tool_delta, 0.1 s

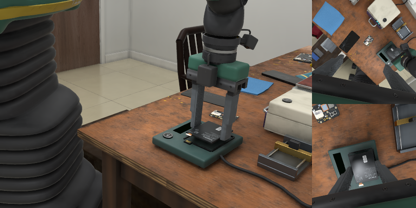R 127 311 647, 0 100 0, 74 0 -68, 62. L 149 37 844, 0 100 0, -15 0 -99, 110. Camera 1121, 2 38 93, 100 -5 0

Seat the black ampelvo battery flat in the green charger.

R501500507500501500497 L500500500500500500500
